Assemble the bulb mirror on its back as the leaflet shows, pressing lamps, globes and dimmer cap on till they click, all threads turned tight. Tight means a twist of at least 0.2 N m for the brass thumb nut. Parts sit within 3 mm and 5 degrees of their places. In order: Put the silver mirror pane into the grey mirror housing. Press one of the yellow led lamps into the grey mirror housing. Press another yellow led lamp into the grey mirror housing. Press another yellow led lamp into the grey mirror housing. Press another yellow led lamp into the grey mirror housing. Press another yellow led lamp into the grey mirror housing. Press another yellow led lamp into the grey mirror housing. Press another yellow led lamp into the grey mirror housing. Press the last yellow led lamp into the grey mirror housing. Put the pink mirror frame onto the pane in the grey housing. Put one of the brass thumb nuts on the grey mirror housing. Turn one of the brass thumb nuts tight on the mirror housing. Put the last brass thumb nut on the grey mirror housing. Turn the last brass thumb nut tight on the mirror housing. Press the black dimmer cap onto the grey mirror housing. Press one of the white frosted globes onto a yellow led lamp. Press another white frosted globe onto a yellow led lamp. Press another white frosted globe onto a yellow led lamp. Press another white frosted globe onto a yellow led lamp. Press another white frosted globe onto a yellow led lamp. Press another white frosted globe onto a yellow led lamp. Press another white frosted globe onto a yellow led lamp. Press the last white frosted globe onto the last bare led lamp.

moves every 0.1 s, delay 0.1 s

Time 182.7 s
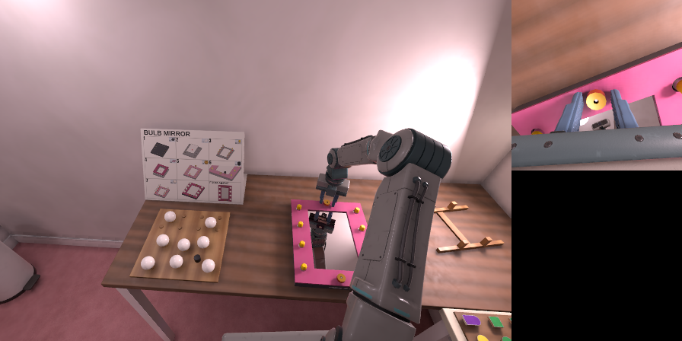C542 R570687407499600499593500464036e574573339

R500500499500500500464
hold
hold
hold
hold
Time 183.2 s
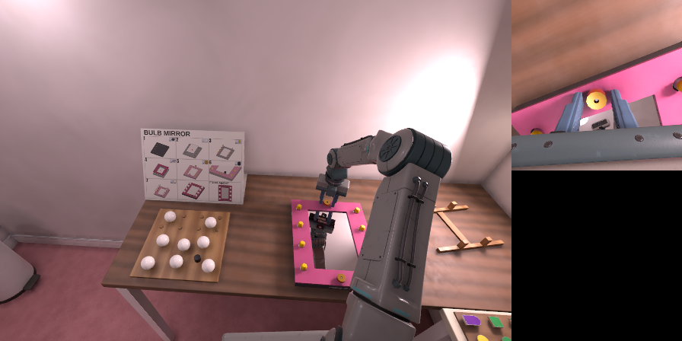C542 R570687407499600499593500464036e574573339

hold
R501500500500504500500
R501500500500523500500e489496503
R501499500500544500500
R501499500500555500500
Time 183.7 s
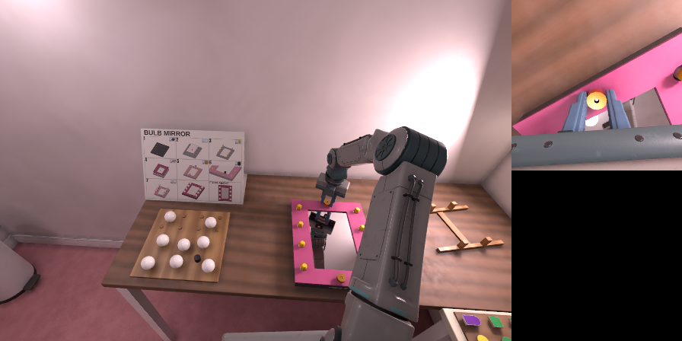C542 R570687407499600499582500443025e572572339

R500499500500556500500
R501499500500556500500
R501499500500556500500
R501499500500556499500
R501499499500556499500
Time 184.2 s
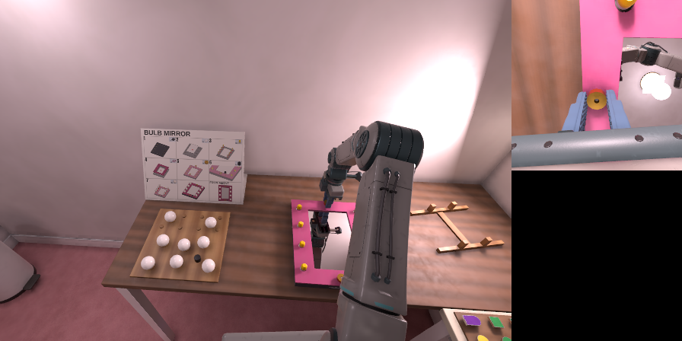C542 R570687407499600500493500400025e562570342

R501499499500556500500
R501499499500556500500
R501499499500556500500
R501499499499556500500
R501499499499555500500
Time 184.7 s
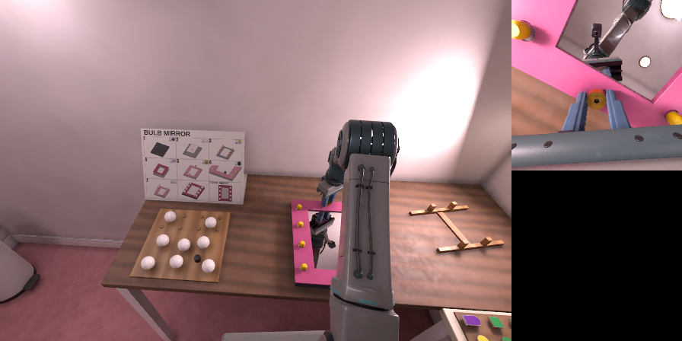C542 R570687407499600500410499456025e552569344

R501499499499555500500e477504505
R500499499499556500500
R500499498499556500500
R500499498500556500500
R500498498500556500500
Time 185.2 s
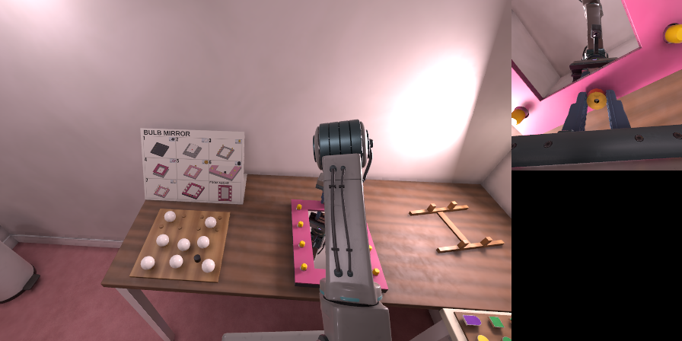C542 R570687407499600500411499546025e541571346

R500498498499556500500
R500498498499556500500
R500498498500556500500
R500498498500555500500
R500498498500555500500
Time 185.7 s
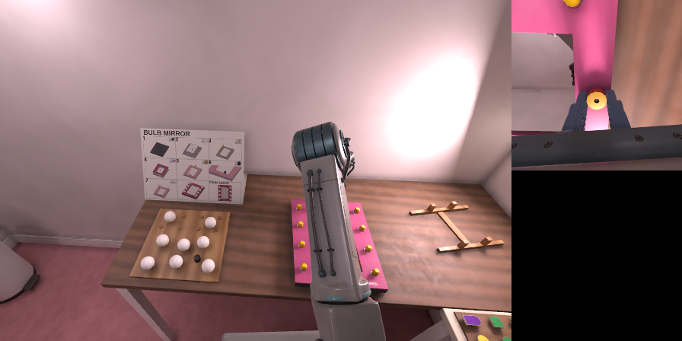C542 R570687407499600500506500600025e532574348

R500498498499556500500
R500498498499556500500e482512504
R500498498500556500500
R500498498500556500500
R500498498499556500500
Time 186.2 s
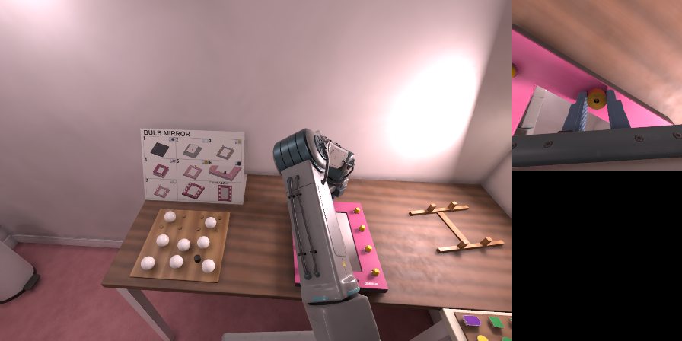C542 R570688406499600500584500554025e523580350

R500498498499556500500
R500498498500552500511
R500498498500532500500e492507501
R500499499499512500500
R500501500
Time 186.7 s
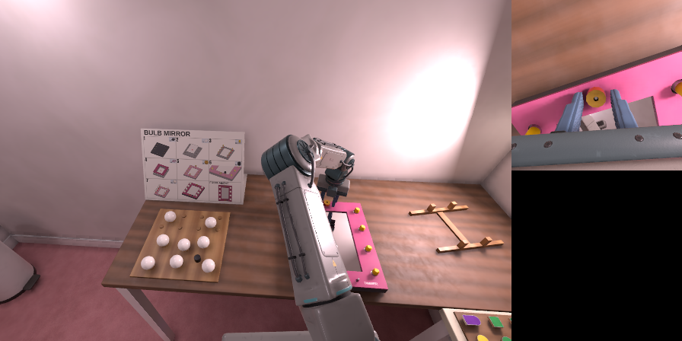C542 R571687407500600500594500467036e517585351

R500501500500496500500
R500500499500476500500
R500500500500456500500
R500500500500446500500
R500500500500444500500e512490498
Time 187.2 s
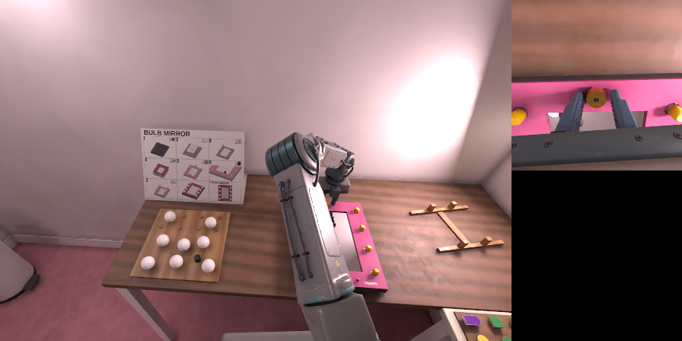C542 R570687407500600500600500509036e519583351

R500499500500444500500
R500500500500444500500
R501499500500444500500
R500500500500444500500
R500500500500444500500e514492497
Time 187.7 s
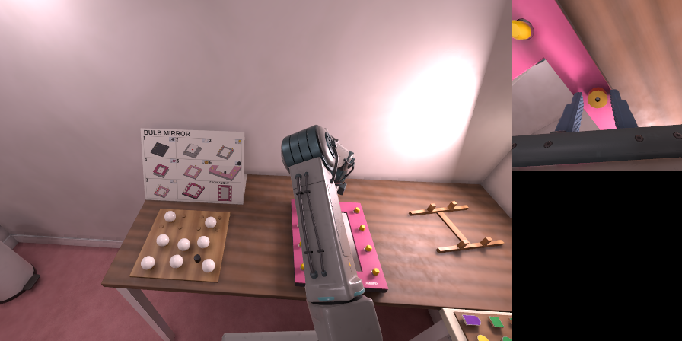C542 R570687407500600500542500591036e527577349

R500500500500444500500
R500499500500444500500
R500499500500444500500
R500500500500445500500
R500500500500445500500
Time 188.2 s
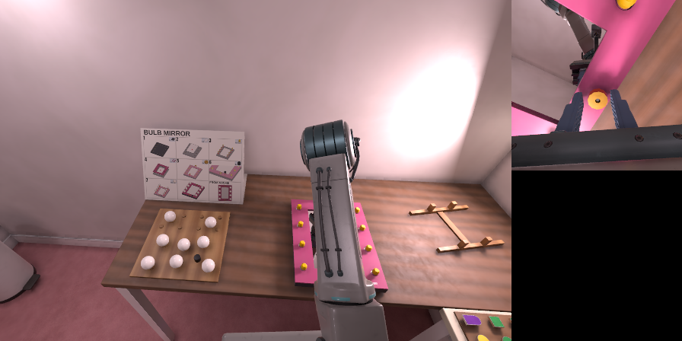C542 R570687407500600500443500582036e536572347

R501500500500444500500
R501500500500444500500
R500500500500444500500
R500500500500444500500
R500500500500444500500
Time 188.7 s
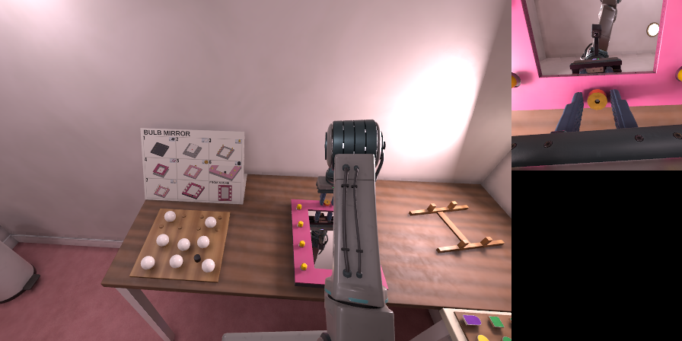C542 R570687407499600500400499492036e546570345

R500500500500445500500e515499497
R500500500500445500500
R500500500500444500500
R500500500500444500500
R500500500500444500500
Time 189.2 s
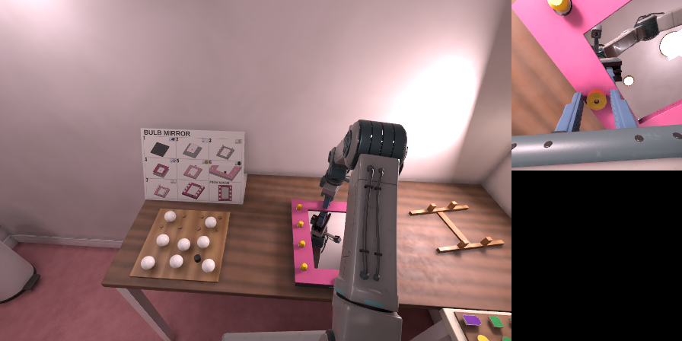C542 R570687407499600499457499410036e556569343

R499500500500444500500
R500500500500445500500
R500500500500445500500
R500501500500444500500
R500501500500444500500
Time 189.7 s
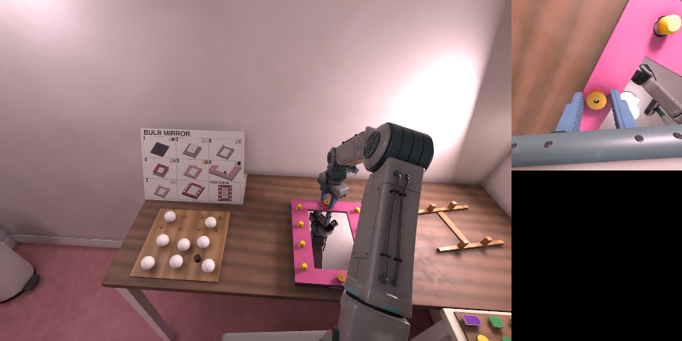C542 R570687407500600499556500417036e566570341

R500500500500448501500
R500500500500468501500
R500500500500488500500
hold
hold
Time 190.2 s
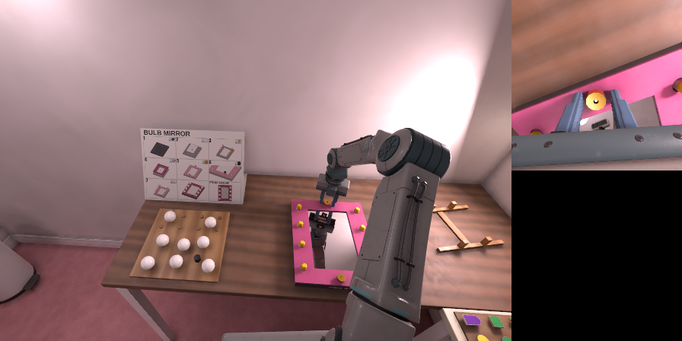C542 R570687407500600499593500464036e573573339

hold
hold
hold
R500500499
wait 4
R500500500500500500464
hold
hold
hold
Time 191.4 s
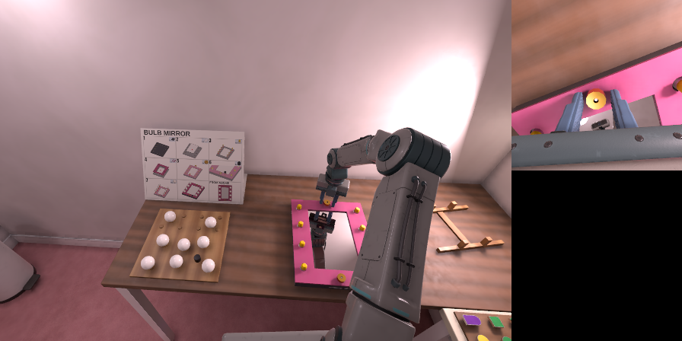C542 R570687407500600499593500464036e573573339

hold
hold
R500500499500504500500
R500500499500523500500
R500500499500544500500
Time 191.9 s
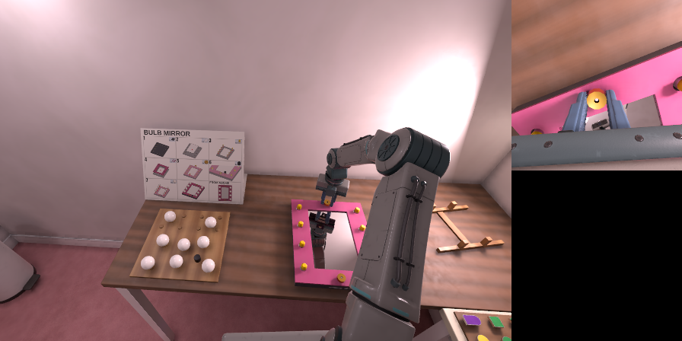C542 R570687407500600499592500462024e573572339

R501500499500555500500e480493505
R501500499500557500500
R501500499500557500500
R501499499500556500500
R501499498500556500500
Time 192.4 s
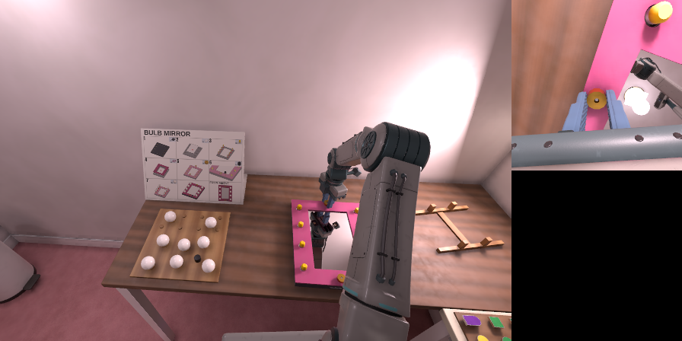C542 R570687407499600500524500403024e564570341

R501499498500557500500
R501499498499557499500
R501499498499557499500
R501499498499557500500
R501499497499557500500
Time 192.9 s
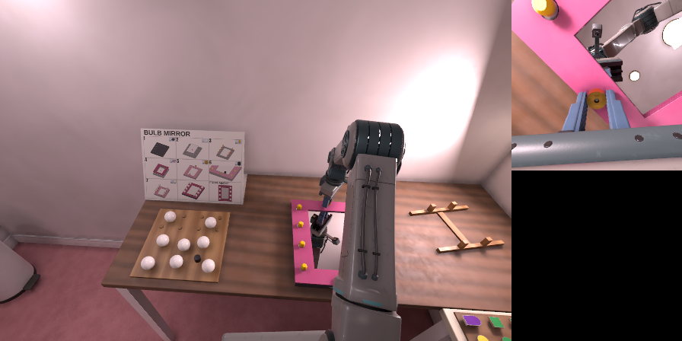C542 R570687407499600500428499430024e554569343

R501499497499556500500e477502505
R500499497499556500500
R500499499500557500500
R500499499500557500500
R501499499499556500500
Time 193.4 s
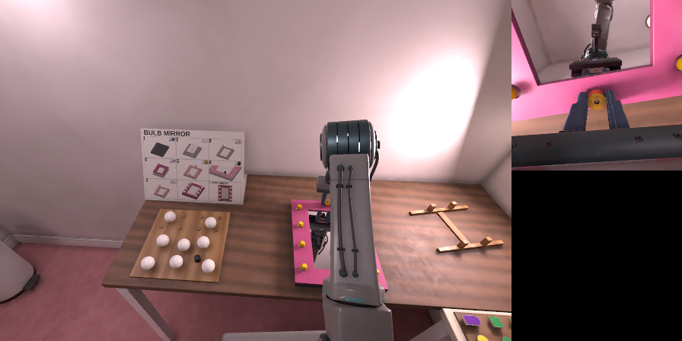C542 R570688407499600500404499527023e543570346

R501499499499556500500
R501499498500557500500
R501499498500557500500
R501499498499557500500
R501499498499557500500
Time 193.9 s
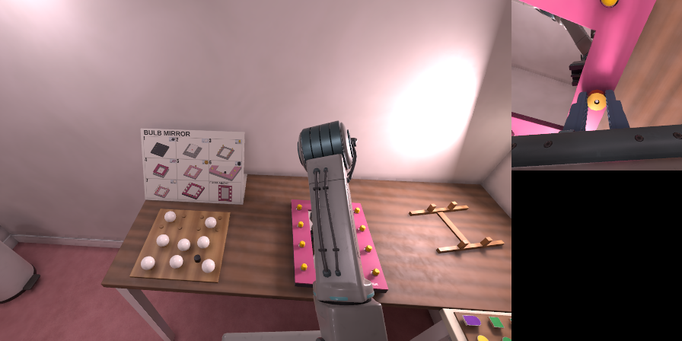C542 R570688407499600500474500597023e534574348

R501499497499556500500e480511503
R501499497499556500500
R501499497499557500500
R501499497499557500500
R501498496499557500500
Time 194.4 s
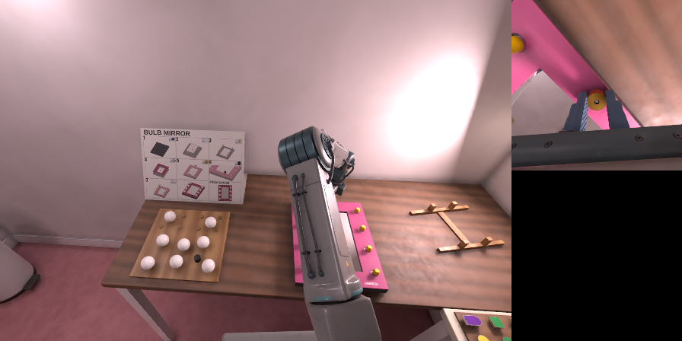C542 R570687407499600500570500571023e525579350

R501498496499556500500
R500498496499556500500
R500498496499553500513e486512502
R500498496499534501500e490510502
R500498497499513500500e496504501
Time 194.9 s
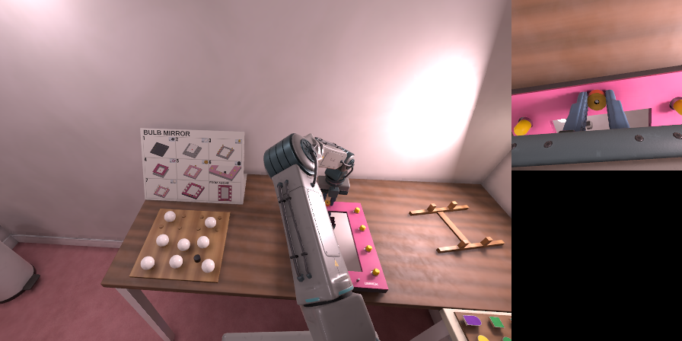C542 R570688407500600500597500477028e517585351

hold
R500501500500496500500
R500500499500478500500
R500500500500459500500
R500500500500449500500
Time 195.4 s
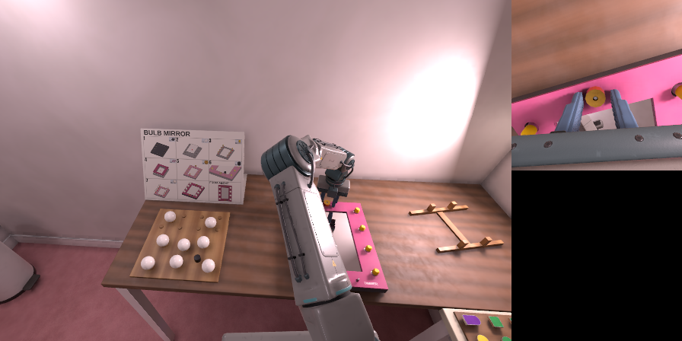C542 R571687406500600500598500479036e517585351

R500500500500447500500
R500499500500447500500e511491498
R500500500500447500500
R500500500500447500500
R501499500500448500500
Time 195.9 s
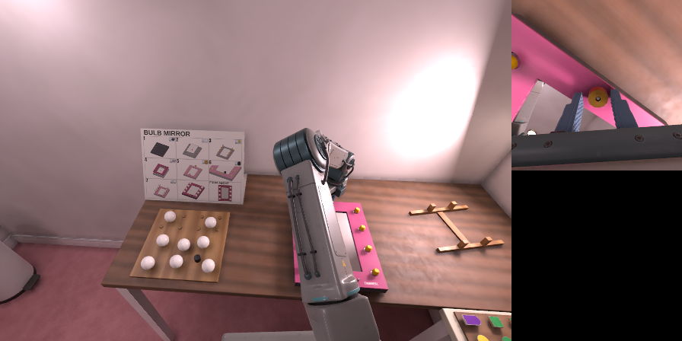C542 R570687406499600500573501569036e524579350

R500500500500448500500
R500500501500447500500
R500500500500447500500
R500499500500448500500
R500500500500448500500
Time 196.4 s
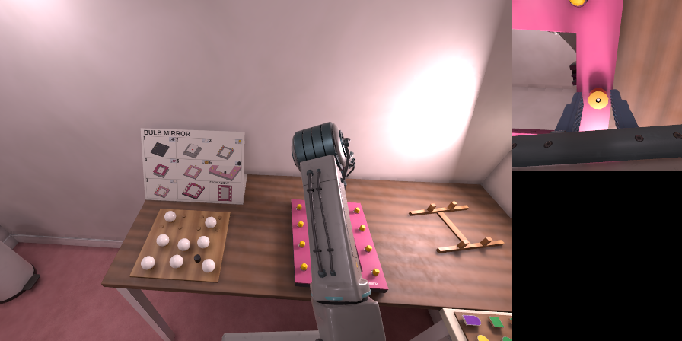C542 R570687406499600500483500599036e533574348

R500500500500447500500
R500500500500447500500e514495497
R500500500500448500500
R500500500500448500500
R501499500500447500500
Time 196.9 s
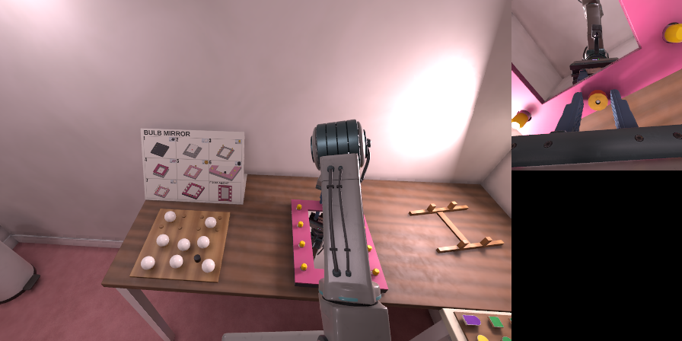C542 R570688406499600500409500541036e541571346

R500500500500447500500
R499500500500448500500
R500500500500448500500
R500500500500447500500
R500500501500447500500
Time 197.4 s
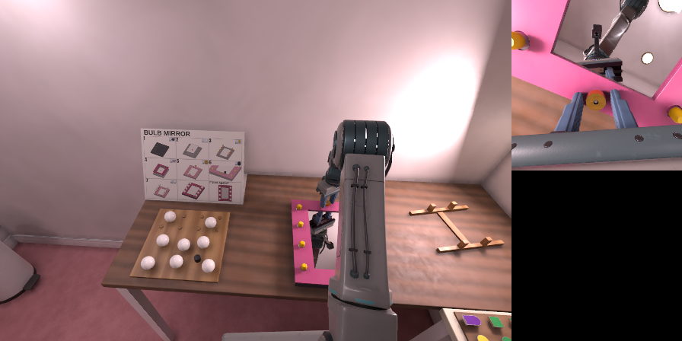C542 R570687406499600499415499447036e551569344

R500500501500448500500
R500500500500448500500
R500500499500448500500
R500500499500448500500e515502496
R500500500500451500500
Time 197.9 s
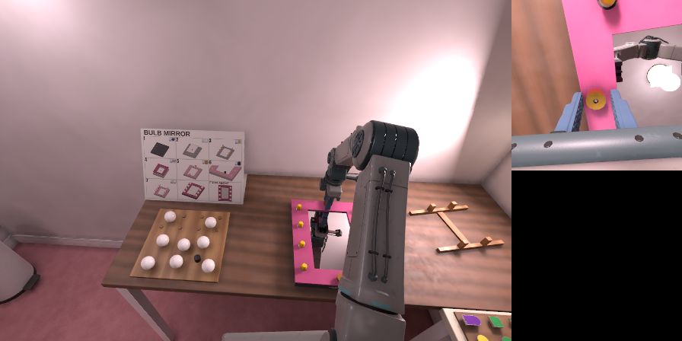C542 R570687407500600499488499401036e561570342

R500500500500469500500
R500500500500489500500
hold
hold
hold
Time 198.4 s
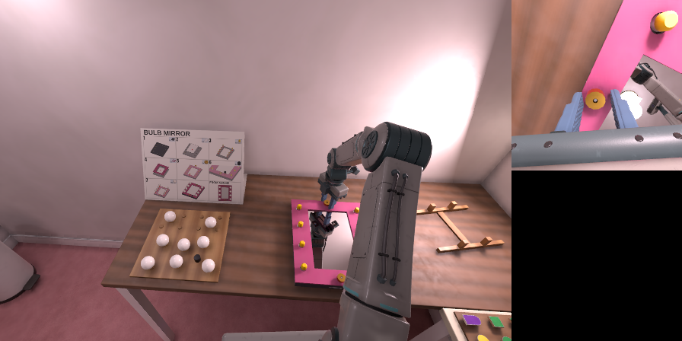C542 R570687407500600499543500410036e565570341

R499500501500500500464
hold
hold
hold
R500500499500504501500
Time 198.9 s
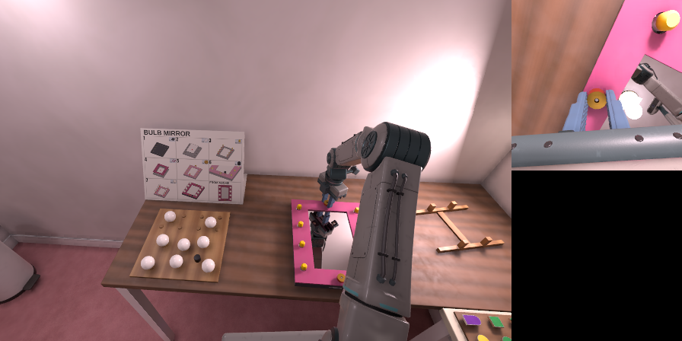C542 R570687407500600499543500410024e565570341

R500500499500522501500
R500500499500542500500
R500500499500552500500
R500500499500554500500
R500500499499555500500
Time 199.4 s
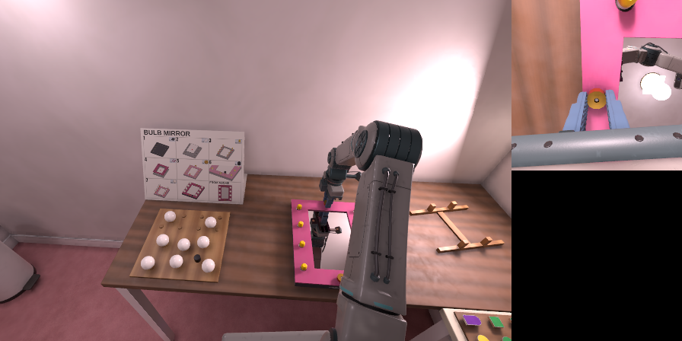C542 R570687407499600500503500400023e561569342

R500500499499555500500
R500500499499554500500
R500500498499554500500e477501506
R500500498499554500500
R500500498499554500500
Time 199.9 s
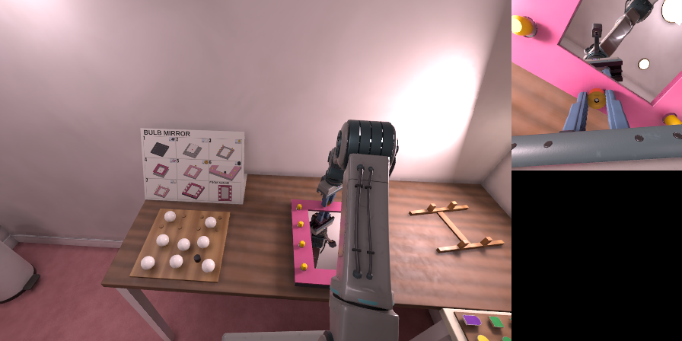C542 R570687407499600500412499452023e550569344

R499500498499555500500
R499500498499555500500
R499500498499554500500
R499500498499554501500
R499500498499554501500
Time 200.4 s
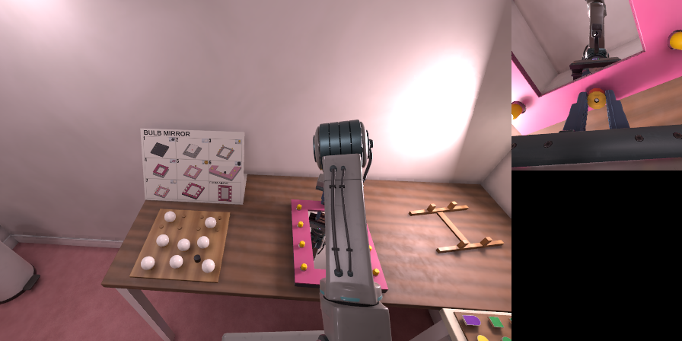C542 R570688407500600500412500548023e540571347

R499500498500554500500
R499499498500554500500
R499499498500555500500
R499499498500555501500e481509503
R499499498500554501500
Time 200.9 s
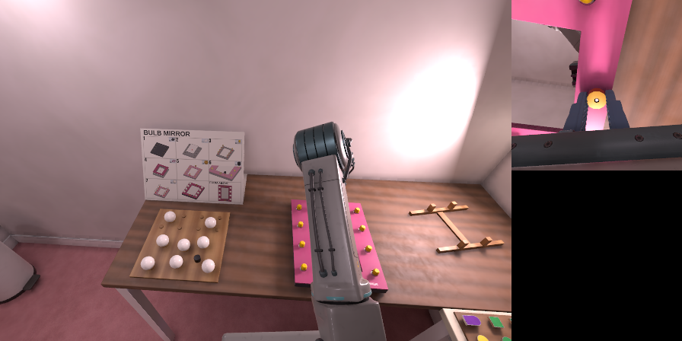C542 R570688407500600500493500600023e531575348

R499499498499554501500
R498499498499555500500
R499499498500557500500
R499499498500553500500
R499500498499534501500
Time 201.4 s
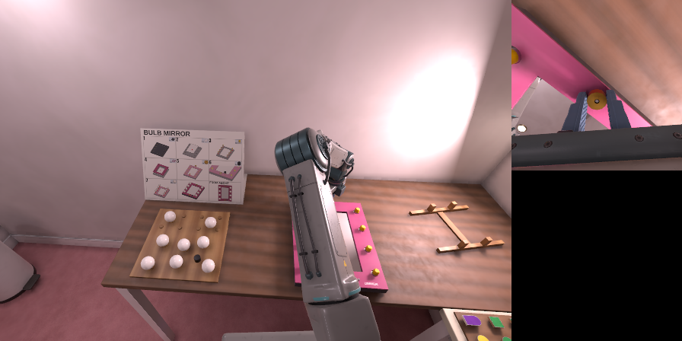C542 R570688407500600500580500561025e523580350

hold
R499500498500503500500
hold
hold
R500500499499514500500
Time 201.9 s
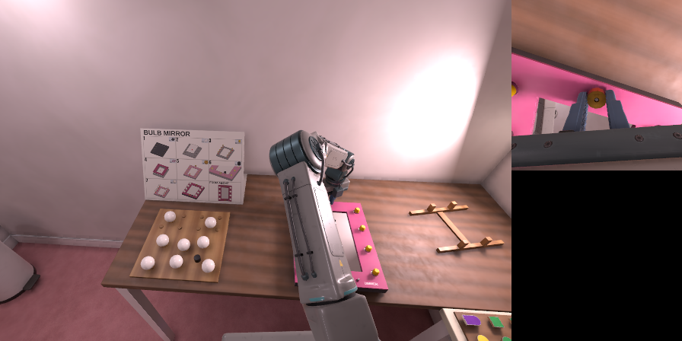C542 R570688406500600500594500534023e521582350

R500500499499526500500
R500500500500521500500
hold
hold
R500500500500502500513
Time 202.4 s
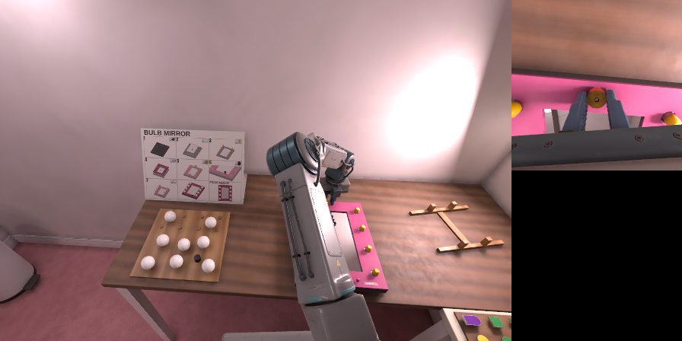C542 R571688407500600500599500510024e520583351

hold
hold
hold
R499498499500499500500
R494488496500495500500e493491495
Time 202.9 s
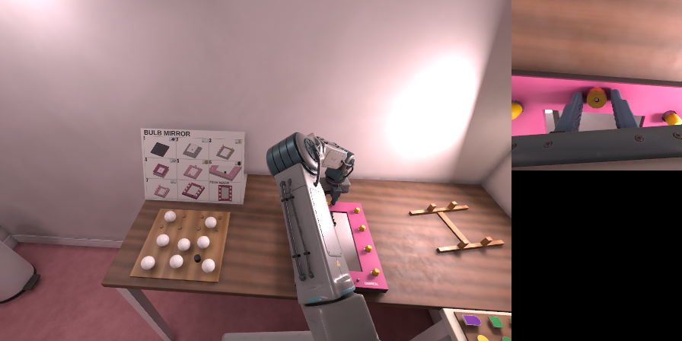C542 R571688407500600500600500509037e520583351

R486478493500489500500e487482490
R470483487500479500500
R458494481500469500500
R451500477500463500500
R450499477500462500500
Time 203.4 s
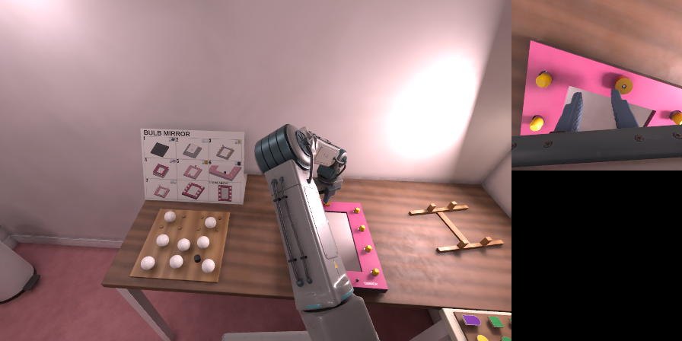C542 R559682401500600500592500538037e512574345

R450499477499463500500
R450500477499463500500
R451500477500463500500
R451499477500463500500
R451499477500463500500
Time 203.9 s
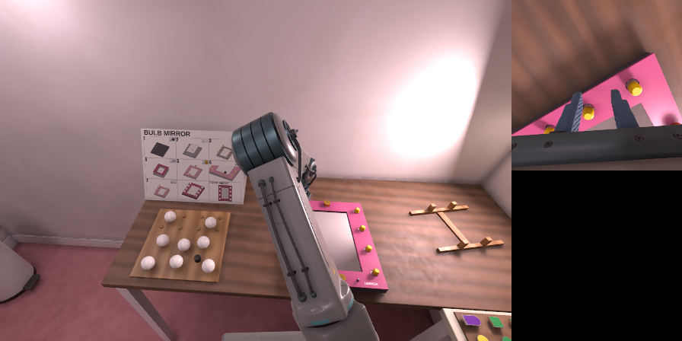C542 R532681389500600500546500589037e502561333

R450500478500463501497e486487480
R450500477499463501497e486489481
R450500477499463500500
R451499478500463500500
R451500477500463500500
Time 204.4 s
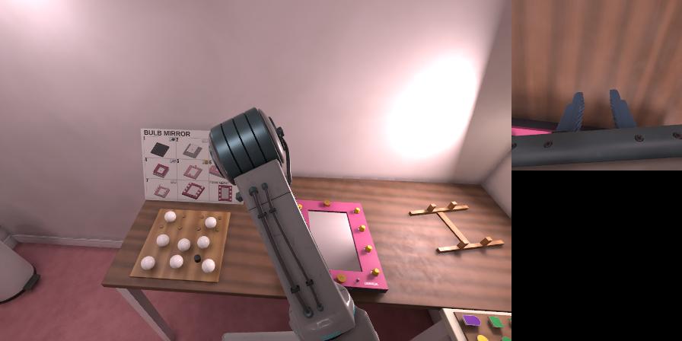C542 R505681377499600499477501597034e495554322

R451500477500463500500
R450500477500463500500
R450499478500464500500
R451499478500463500500
R451500477500463501500
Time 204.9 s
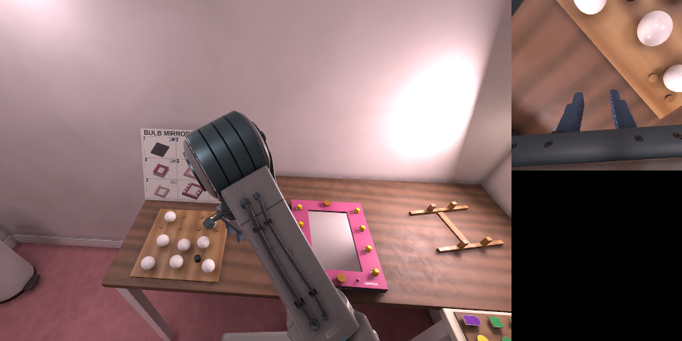C542 R479681364500600499420500560034e489551313

R451500477500463501500
R451499478500463500500
R454499479500466500500
R471500487500479500500
R490500495
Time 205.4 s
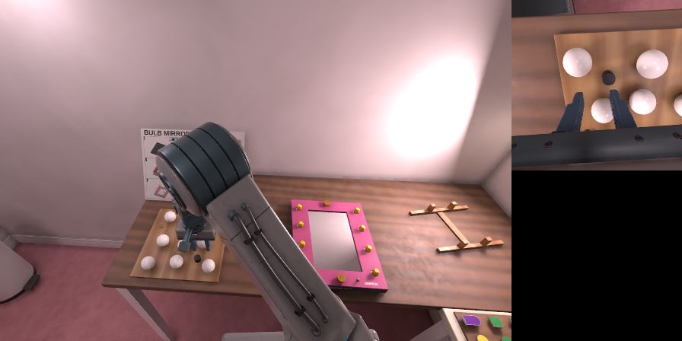C542 R455681354500600499400500502034e482552307

R500500500500499501500
hold
hold
hold
hold
hold
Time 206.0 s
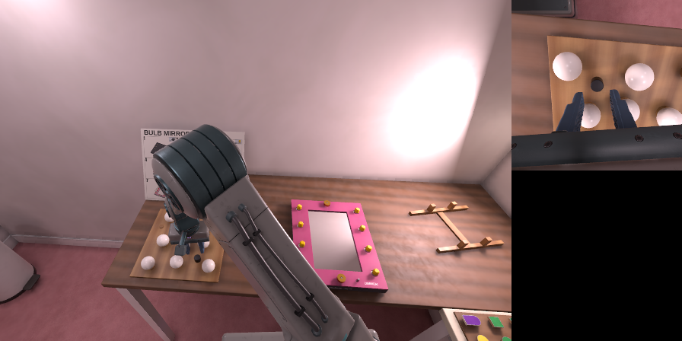C542 R450681351499600499401499489034e481552307

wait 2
R500515500
R499529500
R499530501
R499520500
R500511499
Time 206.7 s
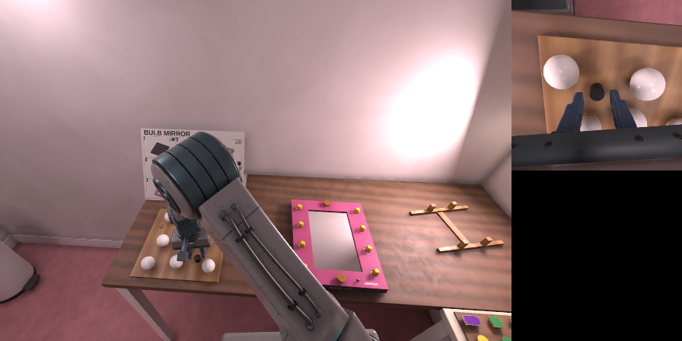C542 R450690351499600499401499489034e479558311

R500506500
hold
hold
R501499500500500500466
hold
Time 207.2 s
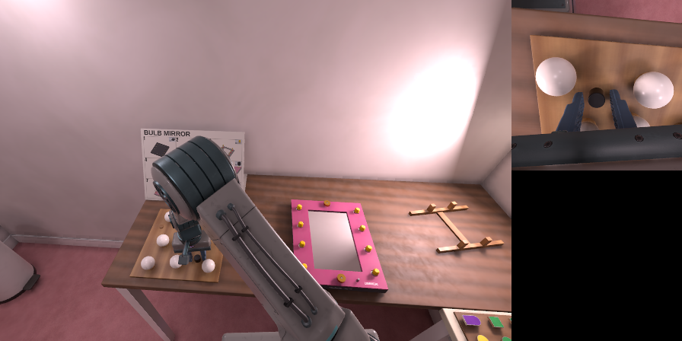C542 R450693351499600499401499489034e477560312

hold
hold
R500497500
R500481500
R504466499
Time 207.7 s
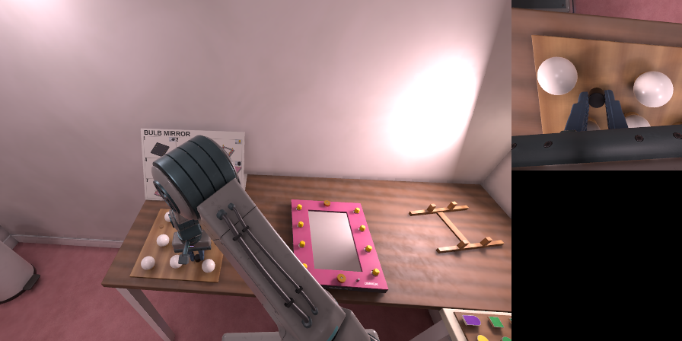C542 R450692351499600499401499489020e478559312

R520468496500501500500
R538480493500502499500
R550491493
R554496492500502500500
R555498492499502500500
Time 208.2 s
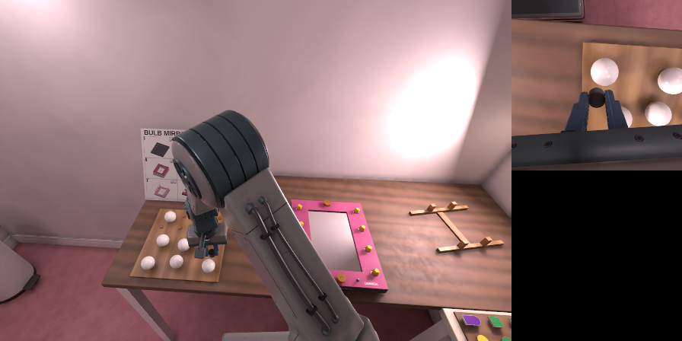C542 R467680349499600500400499491020e488547308

R555498491499502499500
R555499491500502499500
R555499492500503500500
R556499492500503500500
R555498491500502499500
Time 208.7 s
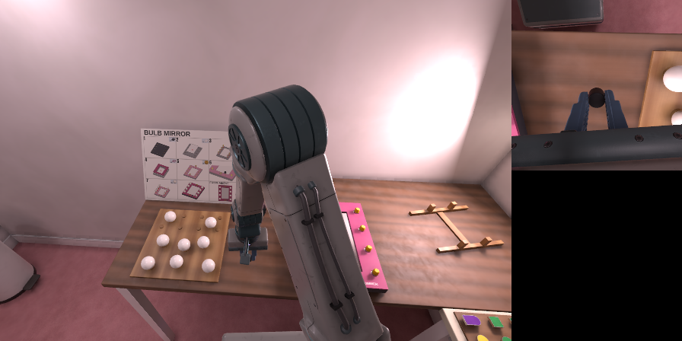C542 R496679344499600500400499496020e505540310

R555498491500502499500
R555498492500502499500
R556499492500502500500
R555499491500502500500
R555499491500502499500
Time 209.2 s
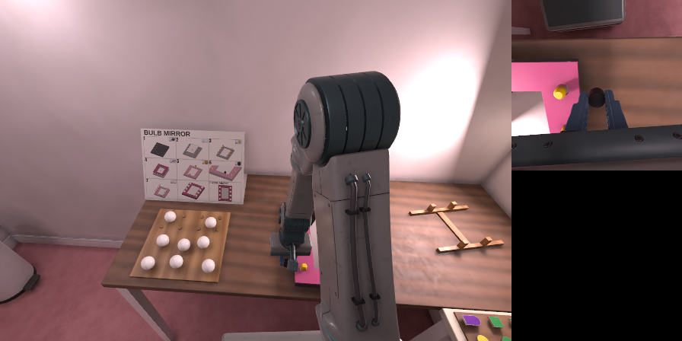C542 R526678339499600500400499500020e524536312

R555498491499502499500
R555498491499502499500
R555498491500503499500
R555498491
R555498491500502500500e530501493
